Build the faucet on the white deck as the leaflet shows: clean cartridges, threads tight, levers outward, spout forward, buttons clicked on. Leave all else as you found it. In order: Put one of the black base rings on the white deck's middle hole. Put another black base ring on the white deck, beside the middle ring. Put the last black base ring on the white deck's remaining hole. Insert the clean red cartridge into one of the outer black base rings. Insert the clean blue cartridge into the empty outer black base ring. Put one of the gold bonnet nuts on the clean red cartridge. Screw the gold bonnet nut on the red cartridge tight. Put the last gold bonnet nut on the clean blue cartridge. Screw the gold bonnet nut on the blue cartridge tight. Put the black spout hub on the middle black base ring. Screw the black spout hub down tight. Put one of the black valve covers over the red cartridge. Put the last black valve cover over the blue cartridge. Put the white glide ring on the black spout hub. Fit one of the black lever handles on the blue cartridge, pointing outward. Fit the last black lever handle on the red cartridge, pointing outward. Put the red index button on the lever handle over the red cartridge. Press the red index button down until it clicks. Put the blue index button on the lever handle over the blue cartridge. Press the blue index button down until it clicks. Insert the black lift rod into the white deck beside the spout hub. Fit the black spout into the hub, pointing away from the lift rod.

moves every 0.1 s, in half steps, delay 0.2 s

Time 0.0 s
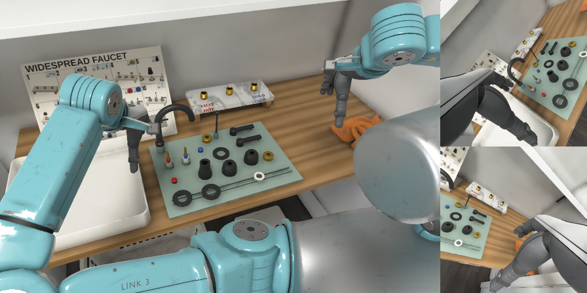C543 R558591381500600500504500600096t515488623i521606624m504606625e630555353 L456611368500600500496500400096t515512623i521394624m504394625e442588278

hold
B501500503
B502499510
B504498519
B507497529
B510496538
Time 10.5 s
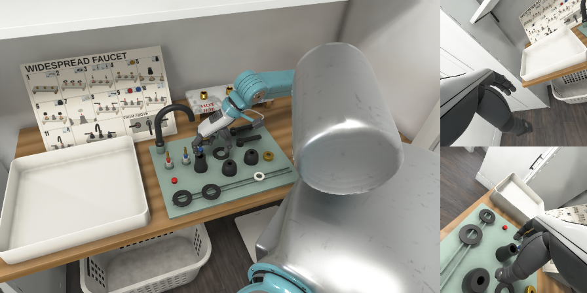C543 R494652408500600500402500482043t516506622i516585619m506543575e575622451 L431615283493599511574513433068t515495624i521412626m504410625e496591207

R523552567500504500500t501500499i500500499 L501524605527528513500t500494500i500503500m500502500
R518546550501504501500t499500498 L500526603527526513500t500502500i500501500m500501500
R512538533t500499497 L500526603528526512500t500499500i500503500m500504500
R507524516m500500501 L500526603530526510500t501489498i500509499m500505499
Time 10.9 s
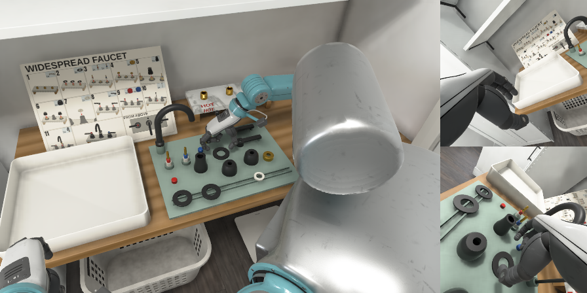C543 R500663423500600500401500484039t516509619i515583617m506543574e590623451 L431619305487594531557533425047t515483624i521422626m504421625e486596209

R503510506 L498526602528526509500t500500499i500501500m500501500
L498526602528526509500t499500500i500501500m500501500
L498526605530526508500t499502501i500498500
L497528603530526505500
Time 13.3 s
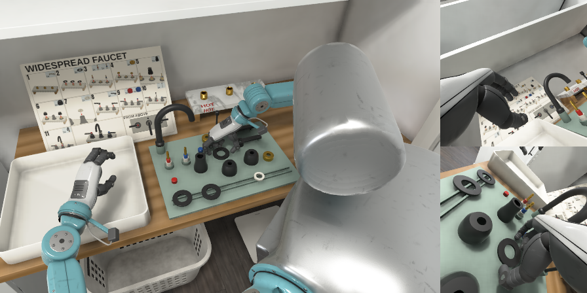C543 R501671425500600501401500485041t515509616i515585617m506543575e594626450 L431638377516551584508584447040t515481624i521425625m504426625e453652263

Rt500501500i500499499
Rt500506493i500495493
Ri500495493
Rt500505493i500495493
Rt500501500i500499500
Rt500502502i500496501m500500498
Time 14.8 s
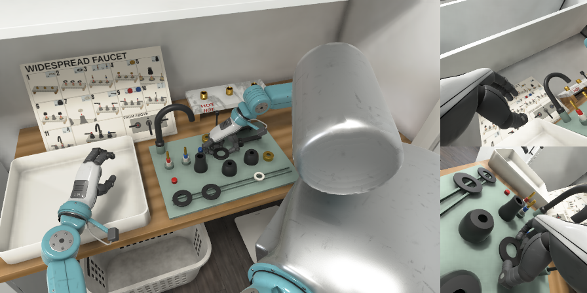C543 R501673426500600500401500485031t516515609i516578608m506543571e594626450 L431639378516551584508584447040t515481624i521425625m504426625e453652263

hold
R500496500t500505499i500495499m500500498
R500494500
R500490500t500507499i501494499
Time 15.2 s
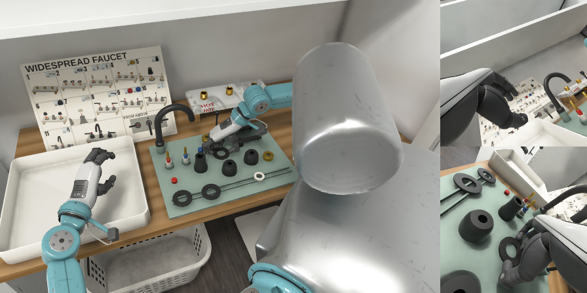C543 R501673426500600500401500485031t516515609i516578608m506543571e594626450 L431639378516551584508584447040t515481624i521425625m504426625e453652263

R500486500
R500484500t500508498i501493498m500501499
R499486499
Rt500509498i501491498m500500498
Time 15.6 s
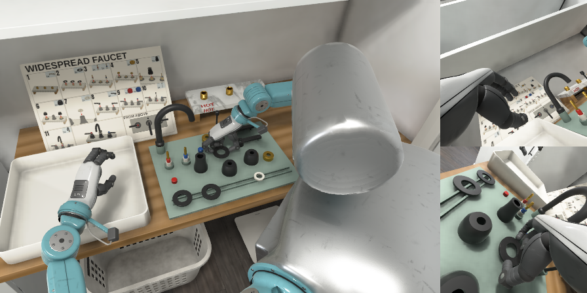C543 R501671426500600500401500485031t516515609i516578609m506543569e594625450 L431639378516551584508584447040t515481624i521425625m504426625e453652263

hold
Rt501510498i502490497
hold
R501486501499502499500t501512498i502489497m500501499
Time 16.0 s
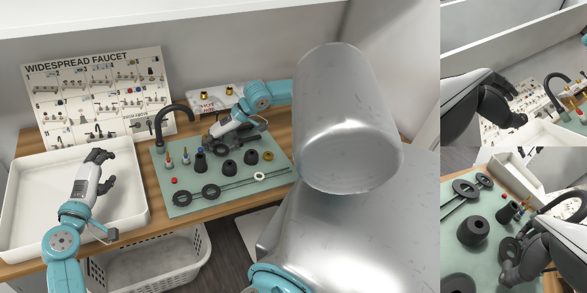C543 R501669425500600500401500485031t515515609i516578609m506544567e594625450 L431639378516551584508584447040t515481624i521425625m504426625e453652263

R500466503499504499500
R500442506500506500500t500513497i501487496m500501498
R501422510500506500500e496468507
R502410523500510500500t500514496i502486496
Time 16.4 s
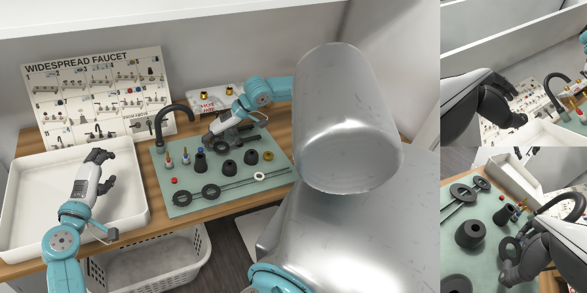C543 R501664426500600500401500487031t516515609i516578609m506545566e594624451 L431639378516551584508584447040t515481624i521425625m504426625e453652263

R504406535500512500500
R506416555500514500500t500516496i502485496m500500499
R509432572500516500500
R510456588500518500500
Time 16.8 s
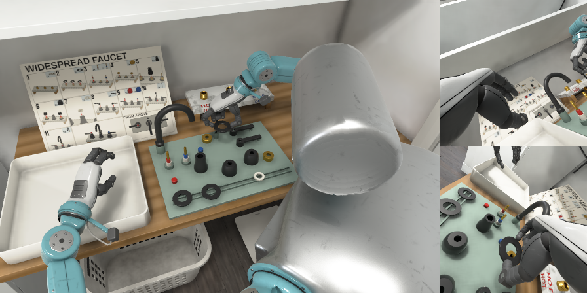C543 R502646431500600500400500494031t516516609i516578609m506545565e593617452 L431639378516551584508584447040t515481624i521425625m504426625e453652263

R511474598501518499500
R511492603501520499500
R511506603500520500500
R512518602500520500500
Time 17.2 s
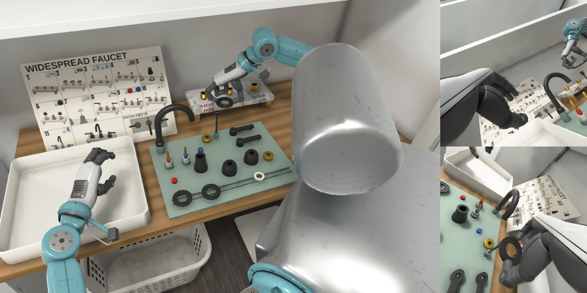C543 R504637450500600500400500507031t515516609i516578609m506545564e595614452 L431639378516551584508584447040t515481624i521425625m504426625e453652263

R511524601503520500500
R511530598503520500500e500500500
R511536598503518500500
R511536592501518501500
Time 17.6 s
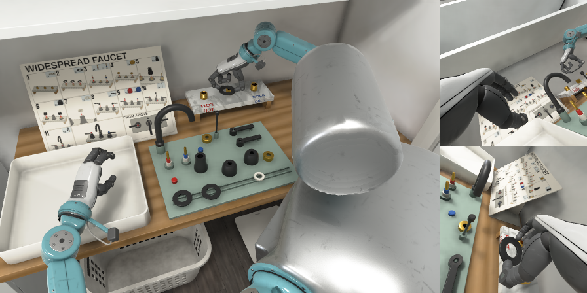C543 R506641472500600500402500522031t515516609i516578609m506545564e596615452 L431639378516552584508584447040t515481624i521425625m504426625e453652263

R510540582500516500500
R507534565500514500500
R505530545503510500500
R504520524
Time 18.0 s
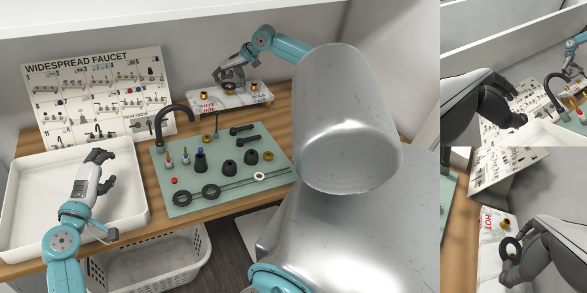C543 R509649490500600499406500534031t515516609i516579609m506545564e594616452 L431639378516552584508584447040t515481624i521425625m504426625e453652263

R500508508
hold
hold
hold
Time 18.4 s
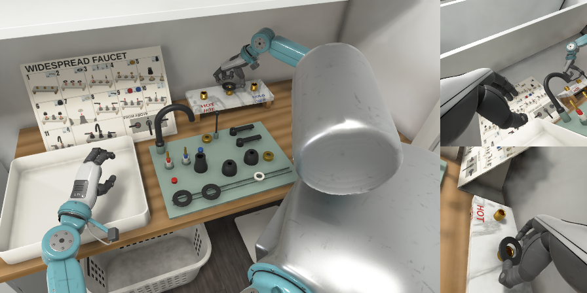C543 R509652495500600500407500537031t515516609i516579609m506545564e593617452 L431639378516552584508584447040t515481624i521425625m504426625e453652263

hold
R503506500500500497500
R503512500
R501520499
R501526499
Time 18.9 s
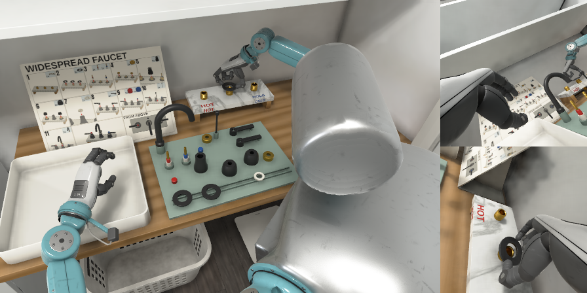C543 R509653495501600500407501537031t515516609i516579609m506545564e592617452 L431639378516551584508584447040t515481624i521425625m504426625e453652263

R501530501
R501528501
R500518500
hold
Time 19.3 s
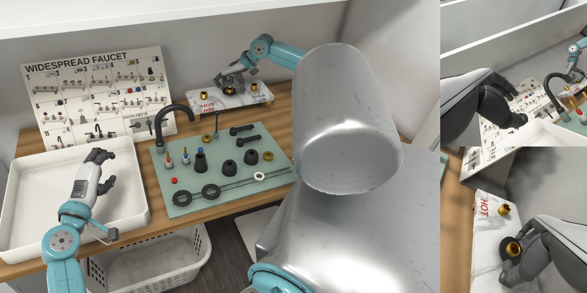C543 R510658495501600500407501537031t515516609i516579609m506545564e593619452 L431639378516551584508584447040t515481624i521425625m504426625e453652263

hold
R500498500t501512497i502488497m500500499
R500496500t500504499i500496499
R500494500t500499501i500500501m500500501
R500492500t500498502i500502502m500500501
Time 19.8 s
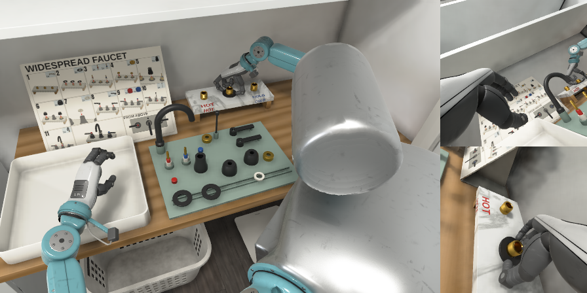C543 R510660495501600500407501537031t515516609i516578609m506545563e593619452 L431639378516551584508584447040t515481624i521425625m504426625e453652263

R499482499t499498503i500503504
R499472496t500497503i500503504m500499503
R499472479m500499506
R498478458t500498501m500499507
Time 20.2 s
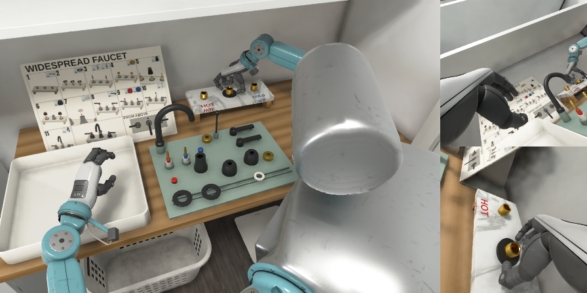C543 R509657495501600500407501537035t515514611i515581612m506545564e593619452 L431639378516552584508584447040t515481624i521425625m504426625e453652263

R494480433500502500500i500501500m500500506
R489480414500504500500m500500504
R485482401500504500500
R483482396500504500500e510490499
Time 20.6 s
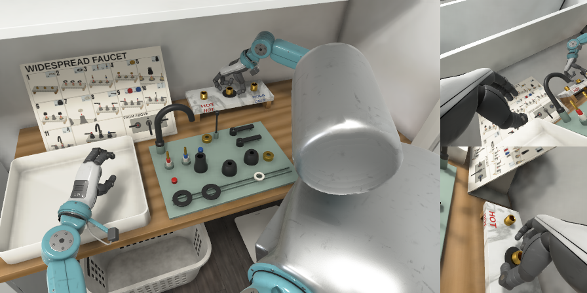C543 R508652484501600501407501538037t515511613i515582614m506544572e596617451 L431639378516551584508584447040t515481624i521425625m504426625e453652263

R482484395497504500500m500500501e499490501
R479484395497504500500
R476488395497504500500
R473488395500504500500
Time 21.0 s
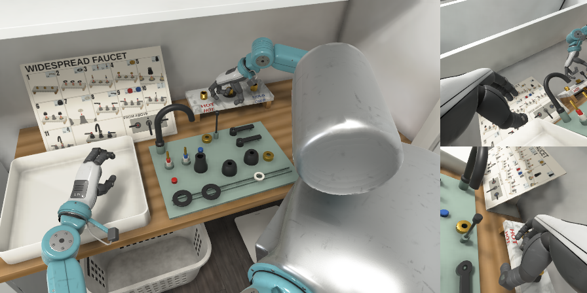C543 R505648463501600501409501540037t515511613i515583614m506544574e598615451 L431639378516551584508584447040t515481624i521425625m504426625e453652263

R472490396500504500500
R469492396500504500500
R468494398497506500500
R468494398
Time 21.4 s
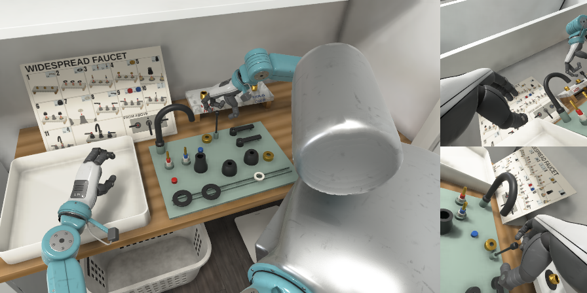C543 R499646440501600501410500543037t515511613i515583614m506544574e590617452 L431639378516552584508584447040t515481624i521425625m504426625e453652263

R465496398500504500500e404500490
R462500398500504500500e397498483
R461502399500504500500e394500474
R459508400500504500500e390504464
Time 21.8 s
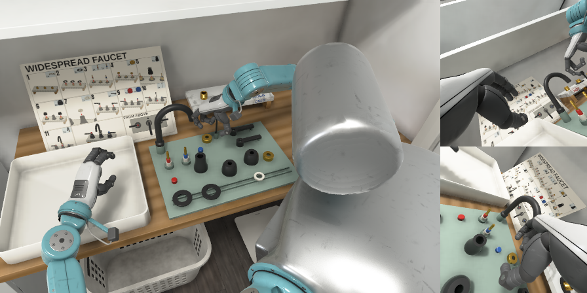C543 R492645419501600501411500546037t515511613i515583614m506544574e571618452 L431638378516552584508584447040t515481624i521425625m504426625e453652263

R458512402499504501500e396492456
R456520403499504501500e406472455
R455528407500504500500e413470451
R456542414500504500500e420494444
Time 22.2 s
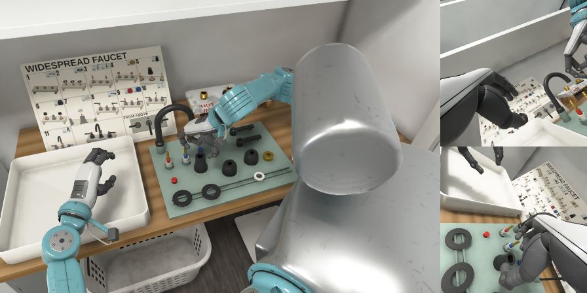C543 R483647398500600500413500549037t515511613i515583614m506544574e549618444 L431639378516552584508584447040t515481624i521425625m504426625e453652263

R463556430499504501500e440522450
R473566449
R483560471500502500500
R493548487
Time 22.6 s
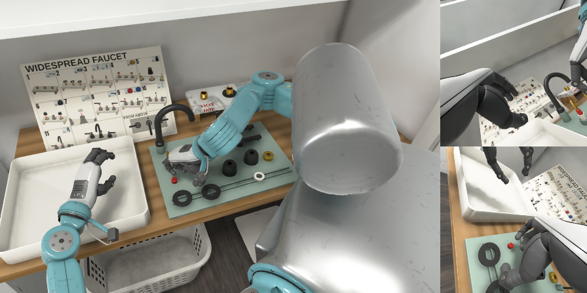C543 R475657381500600500415500552037t515511613i515583614m506544574e532616433 L431639377516552584508584447040t515481624i521425625m504426625e453652263

R497526497
R500510500499500501500
hold
hold
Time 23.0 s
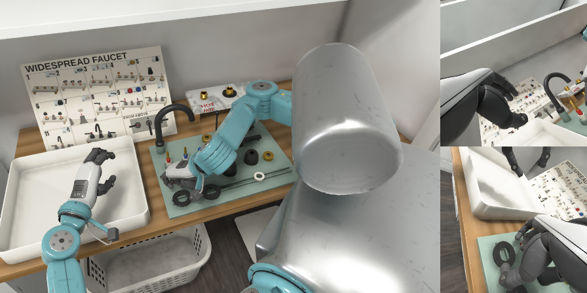C543 R473665378500600500415500553037t515511613i515583614m506544574e529622430 L431639378516552584508584447040t515481624i521425625m504426625e453652263

R500512500t500498503i499502503
R500524500
R501526501i500501502
R500522500
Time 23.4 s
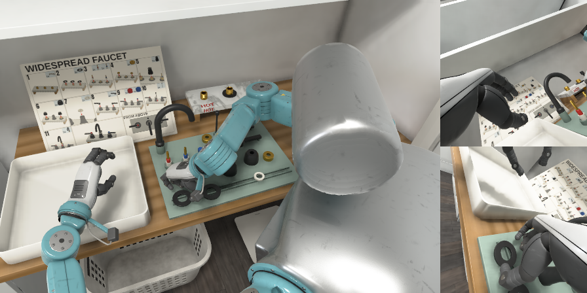C543 R473667378500600500415500553039t515510615i515585616m506544574e530623430 L431639378516552584508584447040t515481624i521425625m504426625e453652263

R500516500
R500514500
hold
hold
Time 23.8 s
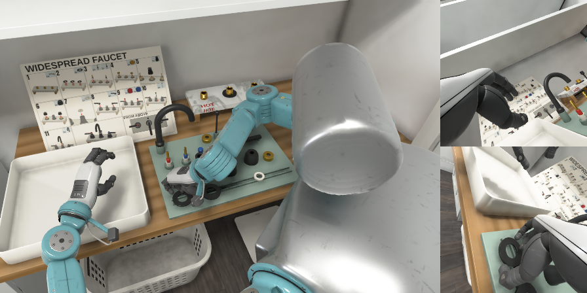C543 R473671378500600500415500553040t515509616i515585617m506544574e530625430 L431639378516551584508584447040t515481624i521425625m504426625e453652263

hold
Rt501505493i501495493
R500504500500498500500
Rt501505493i501495493
R500500500500500500500t499500501i499499501
R500498500t499502503i499497502m500500499
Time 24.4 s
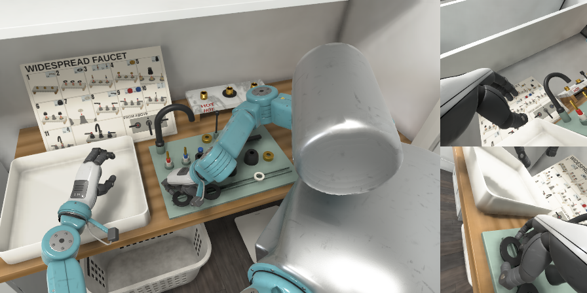C543 R473672378500600500415500552034t516513611i516581611m506544574e531626430 L431639378516551584508584447040t515481624i521425625m504426625e453652263

Rt500504502i500494501m500500497
Rt501506500i501493499
Rt501507499m500500497
Rm500500497
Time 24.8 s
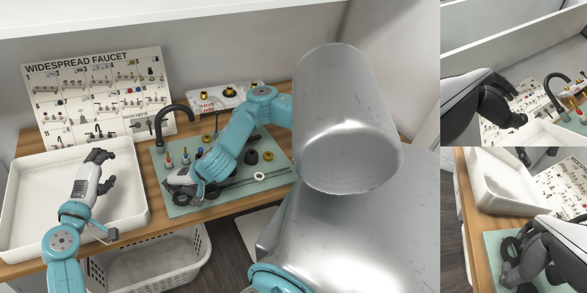C543 R473672378500600500415500552033t515513612i515580612m506544573e531626430 L431639378516551584508584447040t515481624i521425625m504426625e453652263

Rt500506499m500500497
Rm500500497
Rm500500497
R500498500
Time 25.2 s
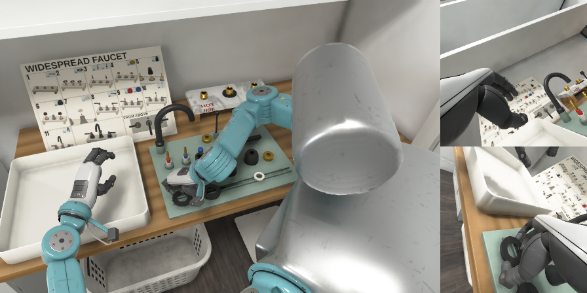C543 R473672378500600500415500552033t515514611i515579612m506544569e531626430 L431639378516551584508584447040t515481624i521425625m504426625e453652263

R500490500m500500497
R500478500e496482501
R501462501e496474504
R504444504m500501498e497468506
